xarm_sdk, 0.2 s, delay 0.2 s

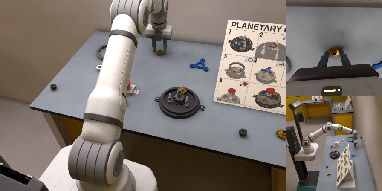R 750 94 23, 0 1 -100, 17 -99 0, 38. Camera -187 -273 710, 64 33 -70, 39 -92 -7
arm.set_servo_cartesian([749.9, 94.0, 23.1, -179.7, -0.2, 9.5])
arm.set_gripper_position(295)

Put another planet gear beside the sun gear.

arm.set_servo_cartesian([750.2, 94.2, 23.0, -179.7, -0.3, 9.5])
arm.set_gripper_position(63)
